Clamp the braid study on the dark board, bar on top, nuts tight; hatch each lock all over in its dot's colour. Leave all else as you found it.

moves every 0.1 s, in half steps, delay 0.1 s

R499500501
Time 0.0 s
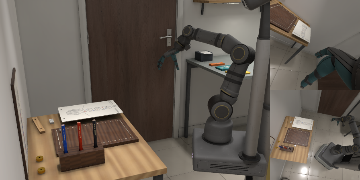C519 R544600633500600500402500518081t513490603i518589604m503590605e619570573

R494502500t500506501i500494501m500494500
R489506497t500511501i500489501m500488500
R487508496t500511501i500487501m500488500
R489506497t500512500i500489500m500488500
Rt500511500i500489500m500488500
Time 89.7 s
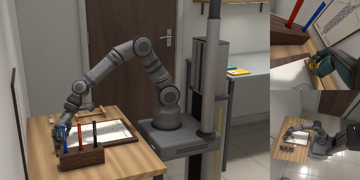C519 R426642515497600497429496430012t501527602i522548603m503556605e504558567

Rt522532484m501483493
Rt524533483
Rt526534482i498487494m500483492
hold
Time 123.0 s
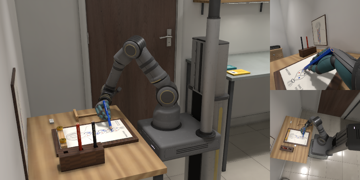C519 R465637558542551425427471439003t514530605i518548606m504542604e498561580

R499500507
R510500524
R517500537
R519500541
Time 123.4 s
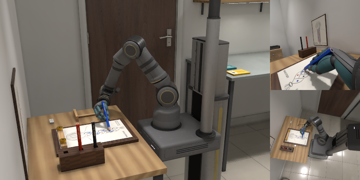C519 R465637557542551425427471439003t514530605i518548606m504542604e498561580

R512500531
R502500518
R491500494
R484500476
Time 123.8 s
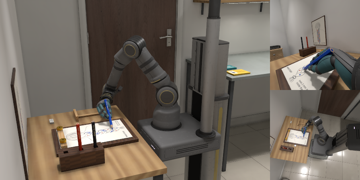C519 R467637563542551425426471439003t514530605i518548606m504542604e498561581

R480500461
R478500456
R483500466
R488500483
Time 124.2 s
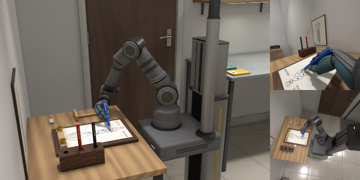C519 R464637558542551425427471438003t514530605i518548606m504542604e498561580

R499500507
R510500527
R519500541
R522500544
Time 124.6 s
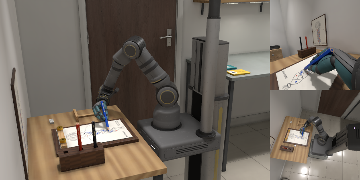C519 R463637557542551425427471439003t514530605i518548606m504542604e498561580

R513500535
R502500518
R490500496
R483500475
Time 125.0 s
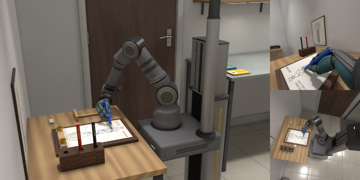C519 R466637563542551425426471439003t514530605i518548606m504542604e498561582

R478500459
R477500452
R481494462
R491490477
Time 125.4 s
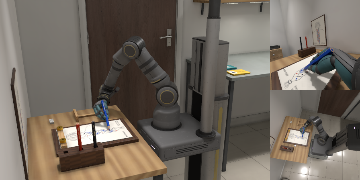C519 R463637558542551425427471439003t514530605i518548606m504542604e498561580

R528484517
R564484552
R577492564
R566502553
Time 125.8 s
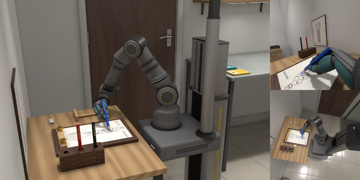C519 R466635558542552425426471439003t514530605i518548606m504542604e500560580

R539508532
R519506515
hold
R501500501
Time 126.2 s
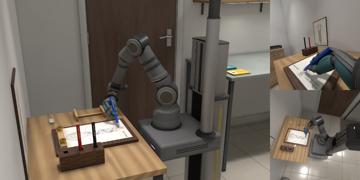C519 R474636565542552425426471439003t514530605i518548606m504542604e502559583

hold
hold
R501504504
R503510508
R503510508
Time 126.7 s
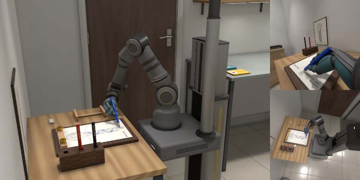C519 R474636565542551425427471439003t514530605i518548606m504542604e502559583

R499506507
R486502509
R473502513
R466502515
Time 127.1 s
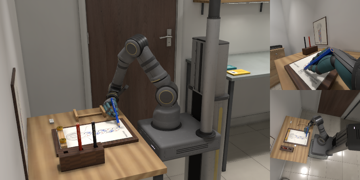C519 R474637567542551425426471439003t514530605i518548606m504542604e501560584

R470502510
R492500500
R511500491
R528500486t499508498
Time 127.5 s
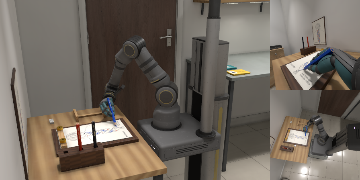C519 R470637568542551425427471439003t515530605i518548606m504542604e498562584

R532500484
R524500484
R510500490
R490500499
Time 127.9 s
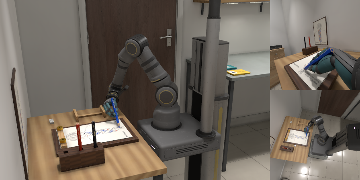C519 R474637566542551425426471439003t513530605i518548606m504542604e501560584

R475502509
R463502515t502508498e477516497
R461500517
R468500513
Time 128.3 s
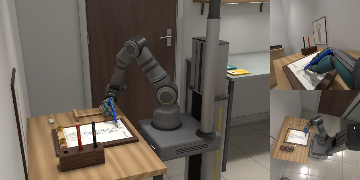C519 R471637567542551425427471439003t514530605i518548606m504542604e500561584

R480500506
R501500496
R521500487
R537500483
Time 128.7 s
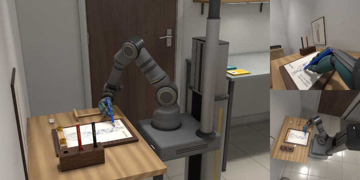C519 R469637568542551425427471439003t514530605i518548606m504542604e497562583

R541500481
R531500483
R513500487
R489500497
